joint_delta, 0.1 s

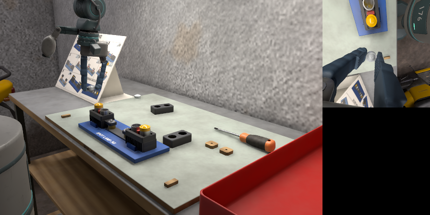R joints -7 15 126 5 44 -57, 414 59 127, -9 5 -99, -86 50 10, 25. Torso joints 133. Base. Camera -69 -811 362, 65 69 -30, 73 -68 0

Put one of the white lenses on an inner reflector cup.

R566499506465524327495 B500500500
